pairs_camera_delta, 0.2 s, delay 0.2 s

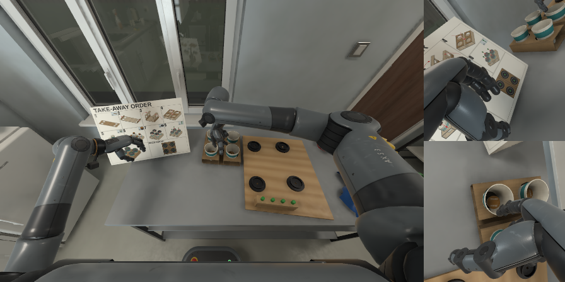R 56 24 628, 47 84 26, -39 -7 92, 54, tips 58 10 118, 30 119 117, 6 43 110, -13 38 59. L -341 58 641, 21 54 81, -60 73 -33, 44, tips 17 -17 124, 26 -77 124, 6 -77 124, -15 -77 121. Base. Head 0 49. Camera 654, 0 -66 -75

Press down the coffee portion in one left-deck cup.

R: position x=-2 y=-1 z=+13 grip=-1 thumb thumb_x=+20 thumb_y=+3 thumb_z=-10 index index_x=+2 index_y=+16 index_z=-12 middle middle_x=+0 middle_y=-13 middle_z=-15 ring ring_x=+0 ring_y=+0 ring_z=+0 | L: position x=+0 y=+0 z=+0 grip=+1 thumb thumb_x=+0 thumb_y=+0 thumb_z=+0 index index_x=+0 index_y=+1 index_z=+0 middle middle_x=+0 middle_y=+1 middle_z=+0 ring ring_x=+0 ring_y=+0 ring_z=+0 | base forward=+0 left=+0 turn_left=+0.0 | head pan=-0.1 tilt=+0.0
